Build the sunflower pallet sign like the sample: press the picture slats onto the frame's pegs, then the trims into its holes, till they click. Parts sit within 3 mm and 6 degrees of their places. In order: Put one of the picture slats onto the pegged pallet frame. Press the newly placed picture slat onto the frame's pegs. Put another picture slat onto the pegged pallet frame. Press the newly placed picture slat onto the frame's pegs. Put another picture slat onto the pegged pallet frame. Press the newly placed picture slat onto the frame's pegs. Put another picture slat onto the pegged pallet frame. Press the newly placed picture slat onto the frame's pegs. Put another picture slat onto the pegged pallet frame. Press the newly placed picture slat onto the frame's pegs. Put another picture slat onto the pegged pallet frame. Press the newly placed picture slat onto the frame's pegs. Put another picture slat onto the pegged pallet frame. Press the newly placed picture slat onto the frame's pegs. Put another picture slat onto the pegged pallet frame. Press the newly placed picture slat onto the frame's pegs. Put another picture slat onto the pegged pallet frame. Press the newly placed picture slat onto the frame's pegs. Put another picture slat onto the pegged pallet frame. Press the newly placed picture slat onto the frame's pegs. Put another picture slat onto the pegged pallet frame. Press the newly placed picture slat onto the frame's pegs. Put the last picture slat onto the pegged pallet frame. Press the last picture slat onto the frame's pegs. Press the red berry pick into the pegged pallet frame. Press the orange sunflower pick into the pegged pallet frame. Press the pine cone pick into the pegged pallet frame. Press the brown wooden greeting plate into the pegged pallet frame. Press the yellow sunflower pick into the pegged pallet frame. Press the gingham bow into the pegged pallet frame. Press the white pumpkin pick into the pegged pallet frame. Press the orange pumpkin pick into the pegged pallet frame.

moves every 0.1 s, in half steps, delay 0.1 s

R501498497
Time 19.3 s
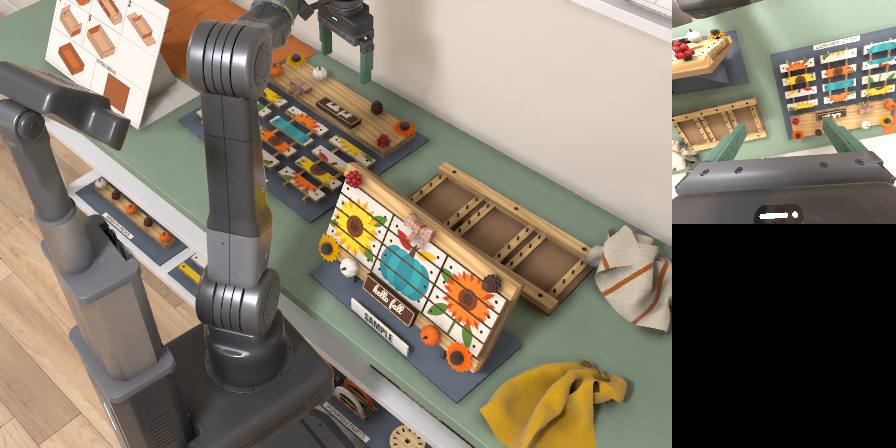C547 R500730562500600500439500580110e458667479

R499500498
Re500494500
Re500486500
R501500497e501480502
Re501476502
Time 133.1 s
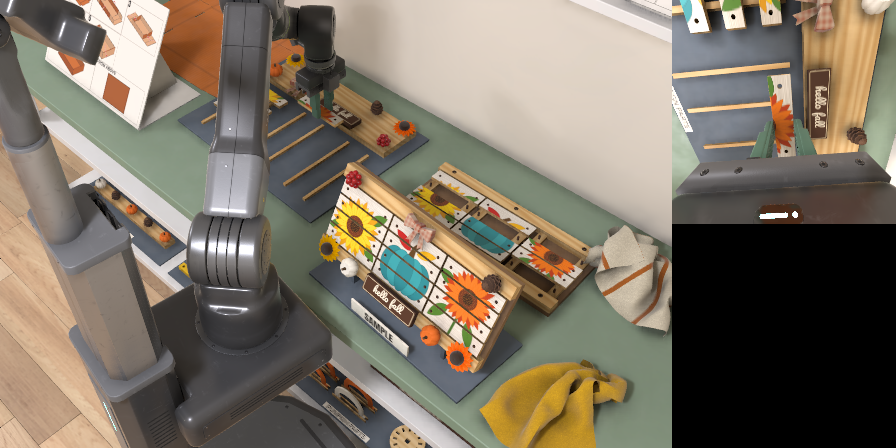C547 R491792602500600500573500569027e465671537

R581498428
R583498427
R584498428499500498500
R584498428
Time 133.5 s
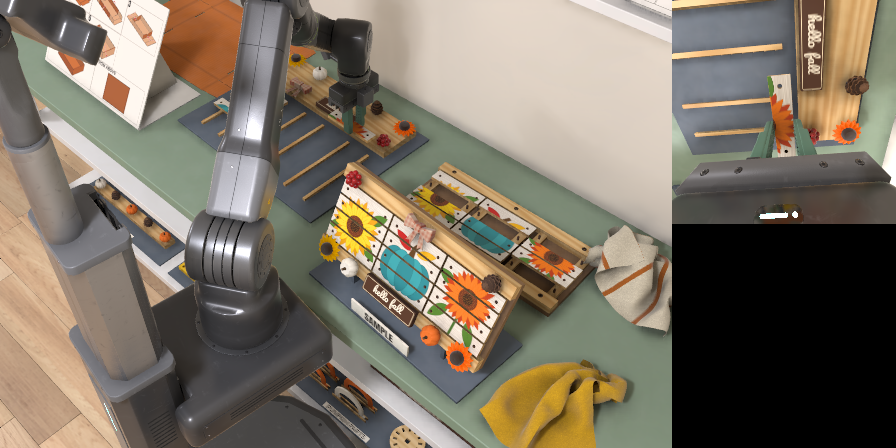C547 R509792587500600500572500569027e476667530

R583500429
R583498429
R583498427
R583498427500498500500
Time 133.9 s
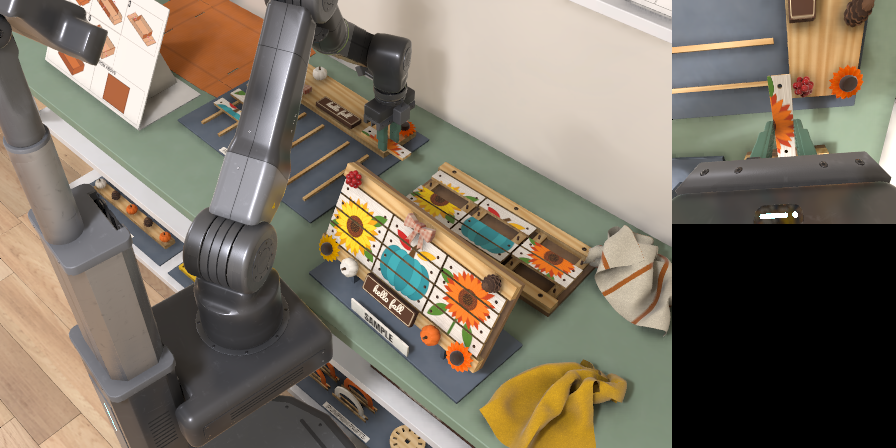C547 R527792572501600499572500569027e487665524

R583498427
R583498429
R583498429499500498500
R581500428
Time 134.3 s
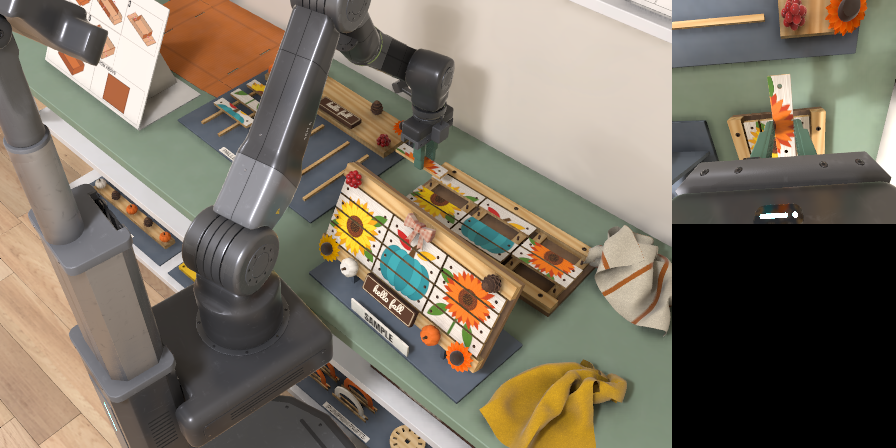C547 R546792557500600500572500570027e498665517

R583498427
R584498428
R583498429
R583498429499498498500
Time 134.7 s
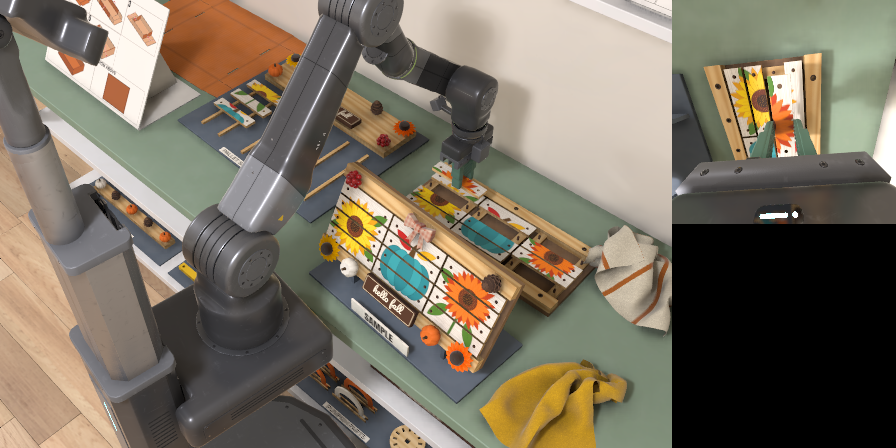C547 R564792541500600499571500570027e509667509

R583498429
R583500429
R583498429
R581500428
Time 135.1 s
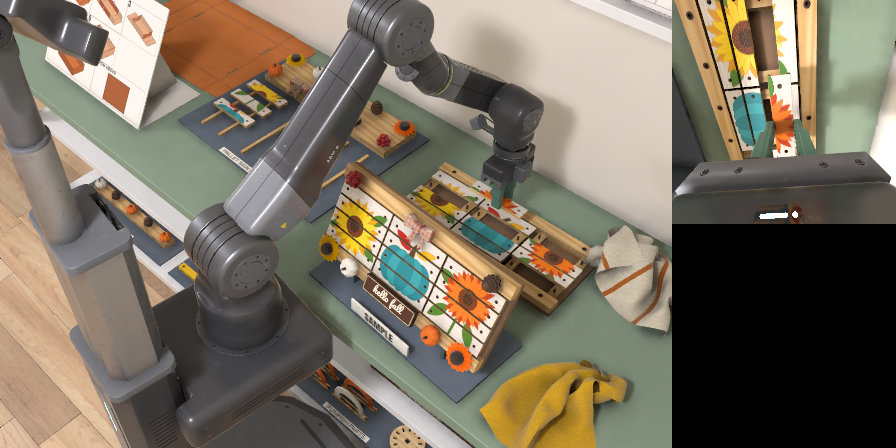C547 R583792526501600499571500571027e520671501

R581502431
R576508434500498500500
R561510447
R543514461
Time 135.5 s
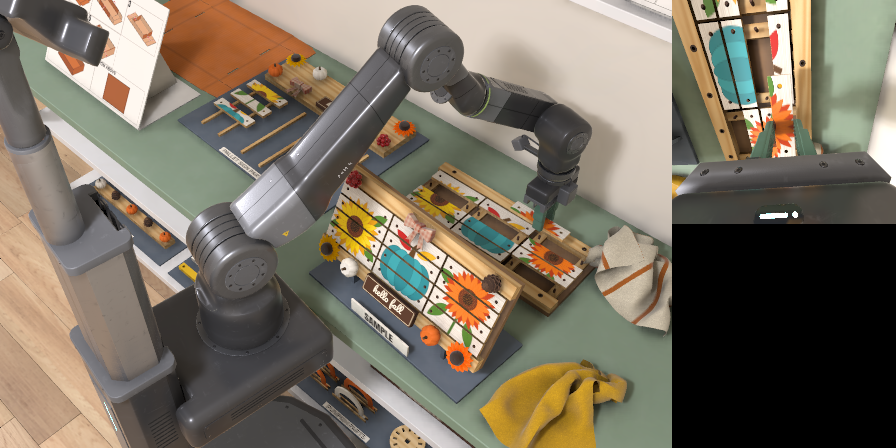C547 R600794512500600499570500571027e530678494

R531518474
R523522480
R514520488
R505516494
